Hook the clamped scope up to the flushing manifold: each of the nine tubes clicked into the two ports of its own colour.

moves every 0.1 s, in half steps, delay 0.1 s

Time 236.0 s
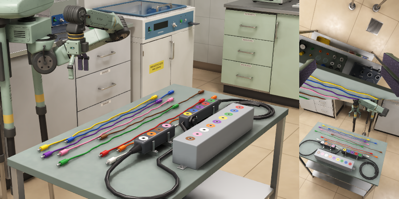C520 R427647736500600500525500597120e464615813

hold
B501501499
B504505497
B507510493
B511516489
B515520486
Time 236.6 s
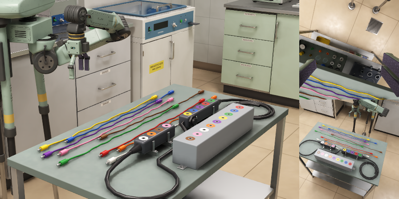C520 R428647737500600500526500597120e466615813

B519525483
B522528480
B525532477
B527535475
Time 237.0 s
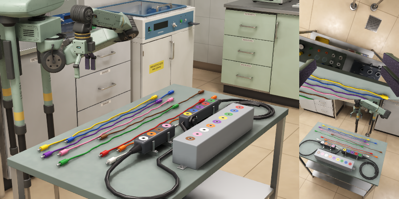C520 R434647739500600500531500595120e476615814

B530539473
B531541472
B532541471
B533542470
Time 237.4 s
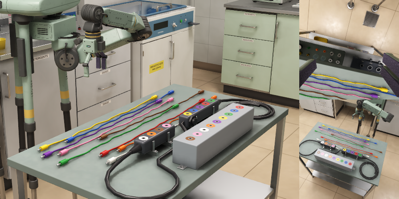C520 R445647744500600500538500592120e492615815

B534543469
B533543470
B533542470
B532541471
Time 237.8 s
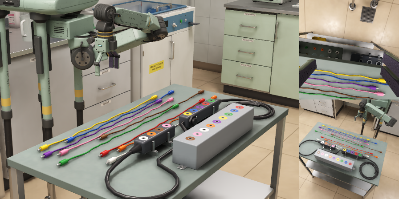C520 R457647747500600500546500589120e510615814

B530538473
B527535475
B525532477
B522530479
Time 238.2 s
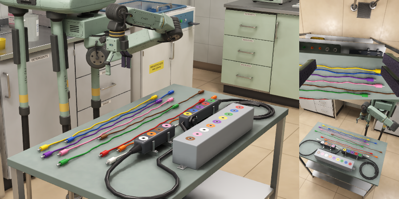C520 R468647749500600500553500585120e526615811

B519526482
B516521485
B513516488
B509512492
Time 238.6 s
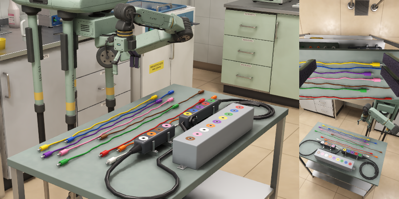C520 R475647750500600500558500581120e537615809

B505507495
hold
hold
hold
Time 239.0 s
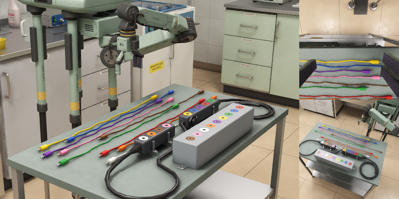C520 R478647750500600500560500580120e541615808

hold
hold
hold
R500504500
R500514500e500514500
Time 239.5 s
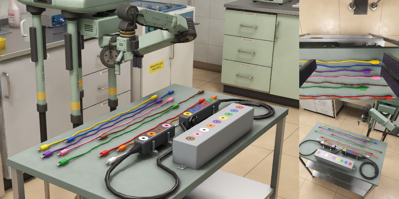C520 R478647750500600500560500580120e541615808

R500530500e500532500
R500542500e500542500
R500538500e500538500
R500526500e500528500
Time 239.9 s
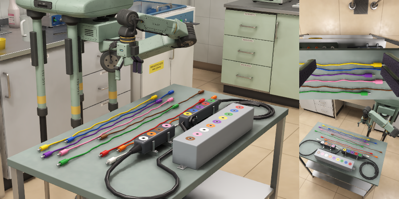C520 R478654750500600500560500580120e541621808

R500510500
hold
hold
hold
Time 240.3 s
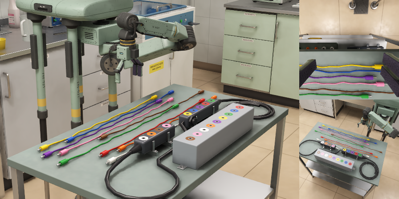C520 R478656750500600500560500580120e541625808

R506494501504484499460
R514486500506468501460
R524482501506462501460
R534482502508462499500
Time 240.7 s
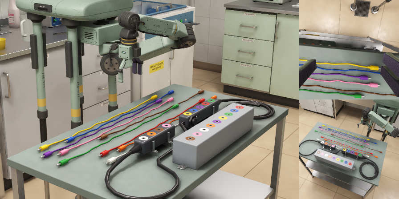C520 R480655750500600503547498588120e540622809

R545484502508462499500
R555484501506462497460
R563486504503462496460
R569488505503462496460
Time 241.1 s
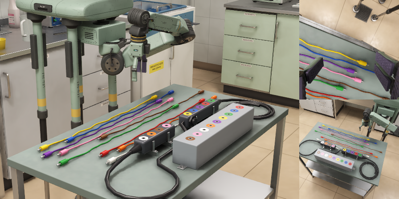C520 R490651750499600508520493598096e539619815

R573488507501462496460
R578490510501462494460
R580492514499462492460
R585492516497462492463
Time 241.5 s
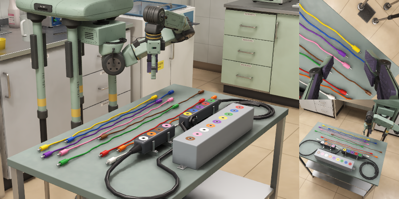C520 R506649752500600509491491599059e539618824

R583494520497462492500e490494552
R586496525497462492500
R587496533495462493500
R585496538495464493500
